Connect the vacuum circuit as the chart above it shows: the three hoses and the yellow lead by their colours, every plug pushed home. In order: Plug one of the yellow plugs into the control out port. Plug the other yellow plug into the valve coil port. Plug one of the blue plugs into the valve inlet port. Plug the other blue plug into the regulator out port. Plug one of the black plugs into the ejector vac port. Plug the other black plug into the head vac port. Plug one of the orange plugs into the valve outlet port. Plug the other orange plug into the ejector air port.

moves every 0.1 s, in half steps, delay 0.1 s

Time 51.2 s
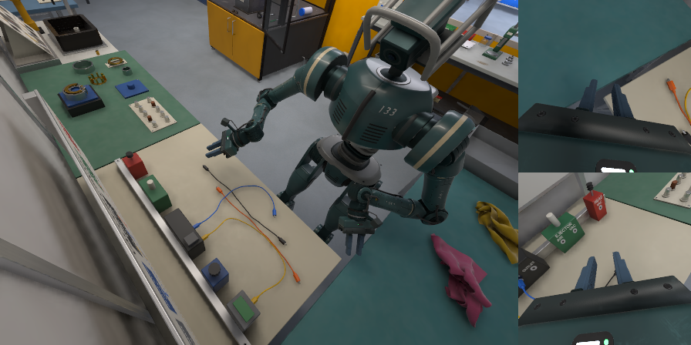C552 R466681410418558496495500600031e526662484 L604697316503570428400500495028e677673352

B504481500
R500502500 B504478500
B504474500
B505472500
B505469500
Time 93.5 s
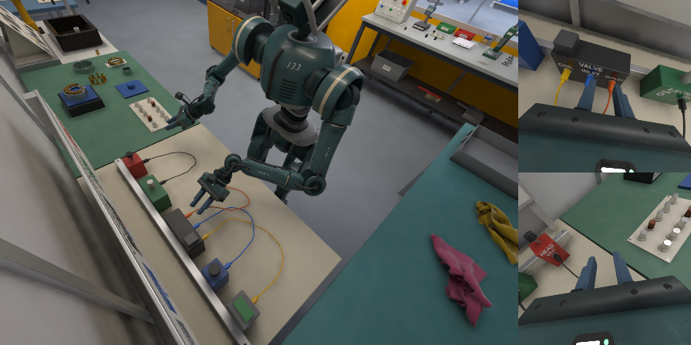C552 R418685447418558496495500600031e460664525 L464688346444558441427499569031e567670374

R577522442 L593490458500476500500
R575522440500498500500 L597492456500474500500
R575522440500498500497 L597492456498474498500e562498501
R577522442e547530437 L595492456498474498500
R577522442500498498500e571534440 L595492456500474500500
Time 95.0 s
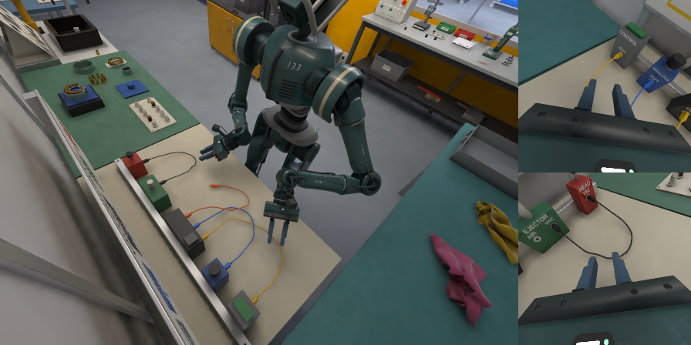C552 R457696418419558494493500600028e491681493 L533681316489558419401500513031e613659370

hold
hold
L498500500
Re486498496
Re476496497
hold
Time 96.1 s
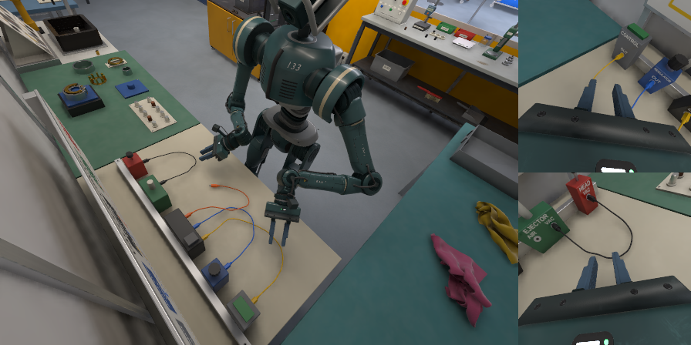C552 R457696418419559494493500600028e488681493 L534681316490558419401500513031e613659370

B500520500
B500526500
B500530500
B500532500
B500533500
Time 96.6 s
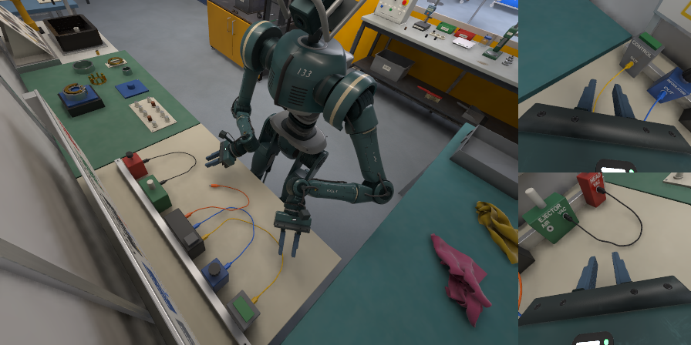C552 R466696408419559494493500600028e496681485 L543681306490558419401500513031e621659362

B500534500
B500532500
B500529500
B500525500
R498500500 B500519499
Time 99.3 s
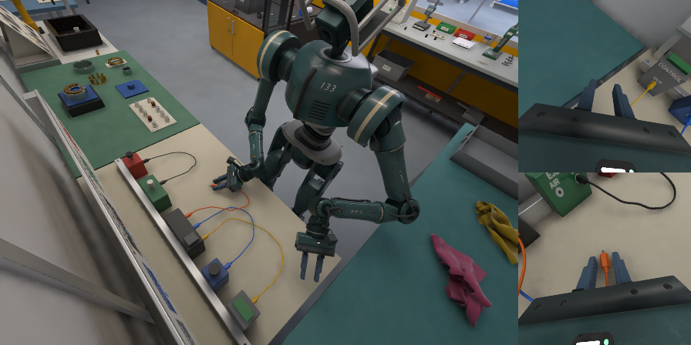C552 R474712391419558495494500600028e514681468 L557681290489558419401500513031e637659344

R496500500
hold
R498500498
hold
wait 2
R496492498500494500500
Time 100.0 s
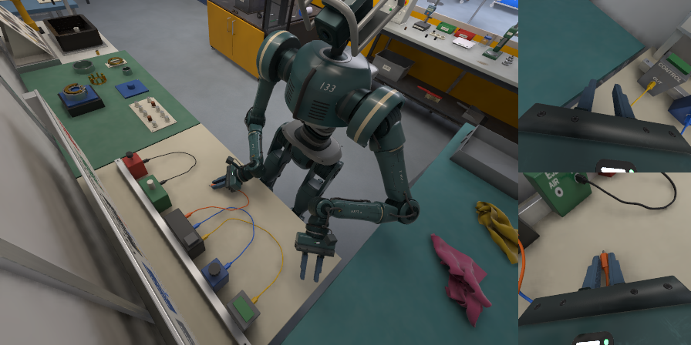C552 R473712391419559495494500600015e514681468 L557681290489558419401500513031e637659344

R490480494500488500500
R480470490500480500500
R466462487500474500500
R446466481500470500500
R429476478500468500500
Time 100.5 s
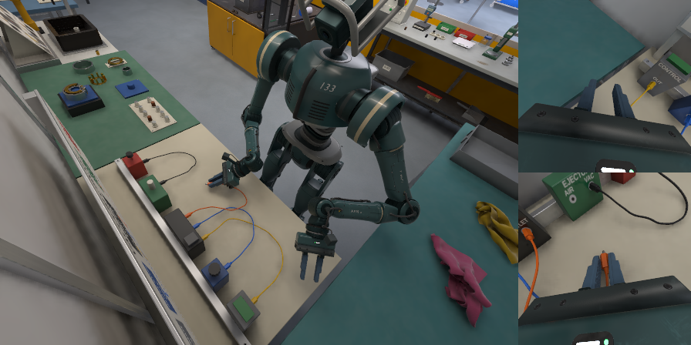C552 R469706389421559484480500598015e508680472 L557681290489558419401500513031e637659344

R417484476500468500500
R411488474500468498500
R413490474500468498500
R421494474500468500500
R439502473500468500500
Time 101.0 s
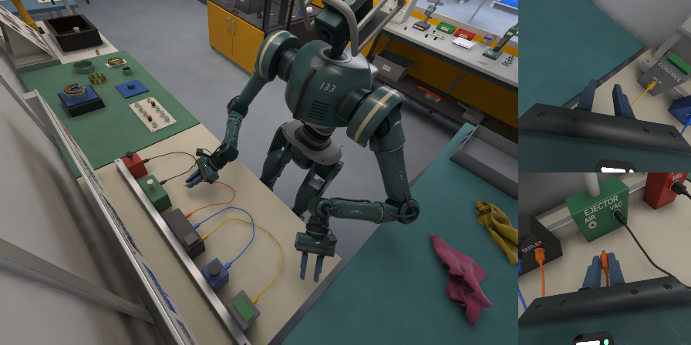C552 R447702382429559462452500588015e490673478 L557681290489558419401500513031e637659344

R457508473500470500500
R476508479500478500500
R488506488500486500500
R494504496500492500500
hold
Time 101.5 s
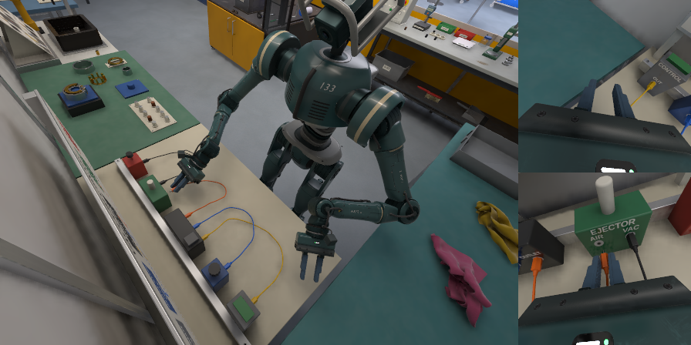C552 R436703376440559447434500575015e480667480 L557681290489558419401500513031e637659344

hold
hold
hold
R502496490
R502492484
R502492488
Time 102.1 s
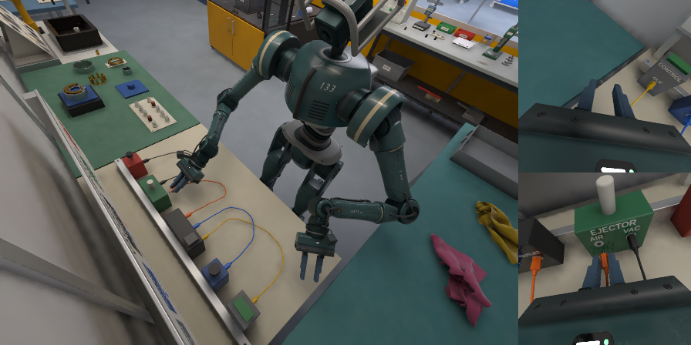C552 R436703375441559446432500574015e479667479 L557681290489558419401500513031e637659344

hold
R498500498
R492500494
R492500492
R494500494
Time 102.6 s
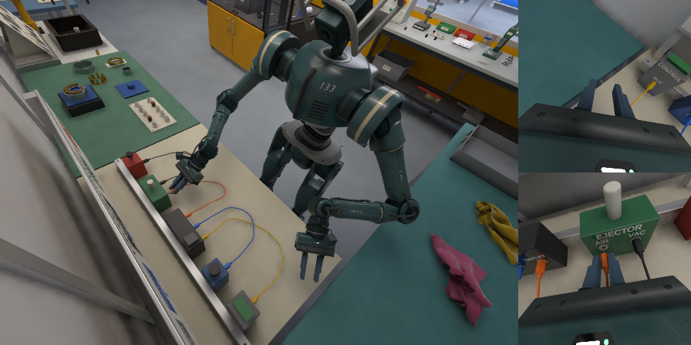C552 R436702373441559446432500574015e479666477 L557681290489558419401500513031e637659344

R494500496
R494500496
hold
hold
hold
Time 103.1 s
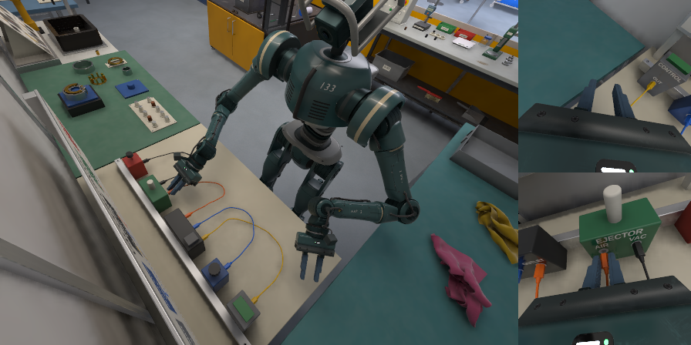C552 R434702372440559446433500574015e478666476 L557681290489558419401500513031e637659344

R496500496
R494500494
R492500490
R490500488
R488500488498500500500
R486500486
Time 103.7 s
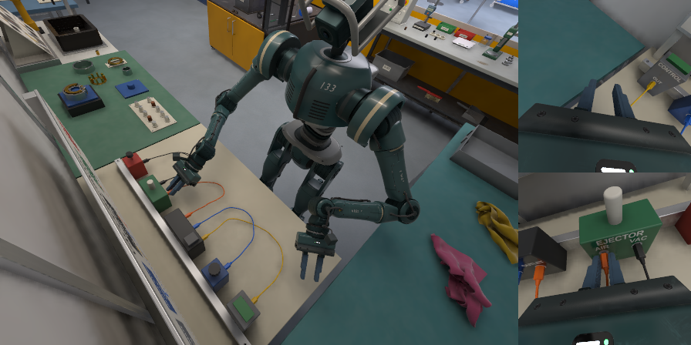C552 R434702372441560446433500574015e478666475 L557681290489558419401500513031e637659344

hold
hold
R498500496
R502500500
hold
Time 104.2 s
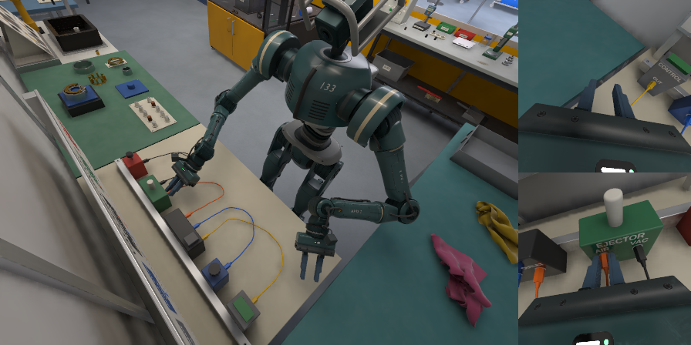C552 R433702371441559446433500574015e478666474 L557681290489558419401500513031e637659344

R502500500
hold
hold
R502500500500500500516
hold
hold
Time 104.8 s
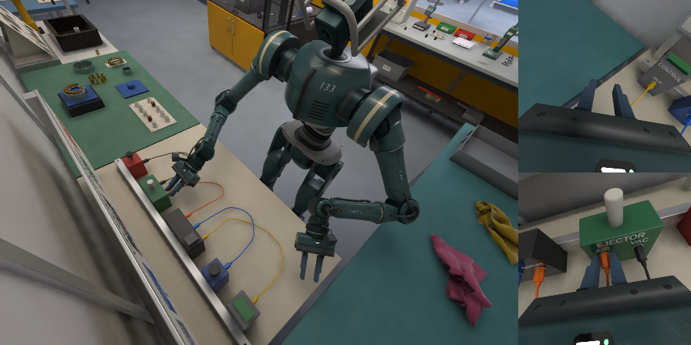C552 R433702371440559446433500574024e478666475 L557681290489558419401500513031e637659344

R500500502
hold
hold
hold
R502488502
R506472506500500500505e500498508
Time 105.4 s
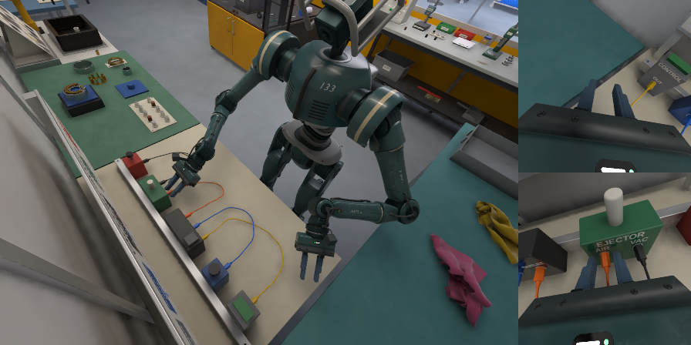C552 R433702371440559446433500574031e478666475 L557681290489558419401500513031e637659344

R514450514e496496518
R525438523500500500510
R533436537
R539444547500500500511
R545452557
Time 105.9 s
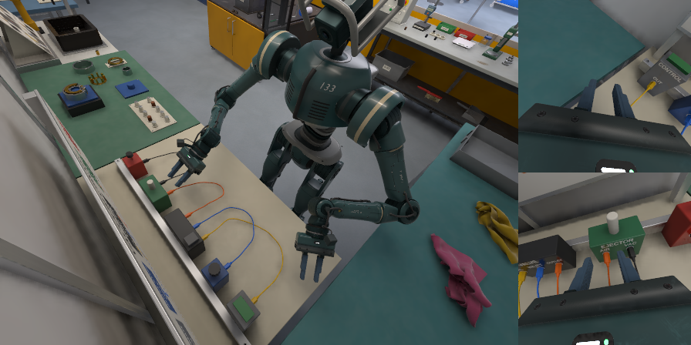C552 R440687378440559445433500574050e477664481 L557681290489558419401500513031e637659344

R547458563500500500506
R547462563
R545466557e507488550
R533476543e509492536
R521484530
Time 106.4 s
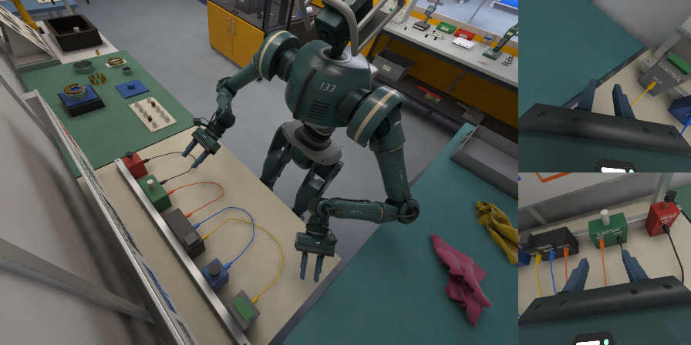C552 R452676394441559445432501574060e477660496 L557681290489558419401500513031e637659344

R510492514
hold
hold
hold
hold
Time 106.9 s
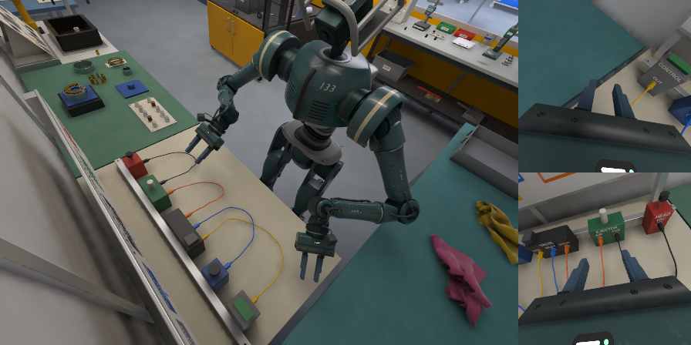C552 R454675396440559445433500574060e478659499 L557681290489558419401500513031e637659344

hold
hold
hold
hold
hold
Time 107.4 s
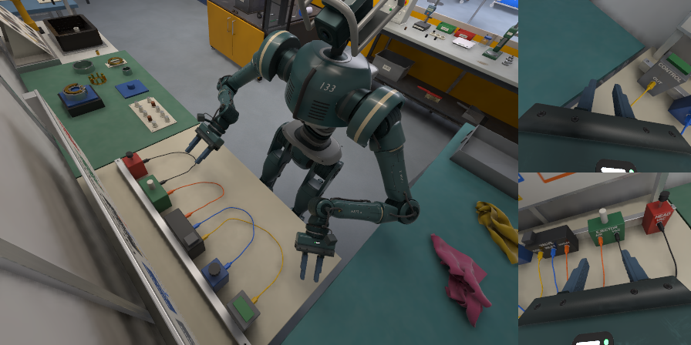C552 R454675396440559445433500574060e478659499 L557681290489558419401500513031e637659344

done
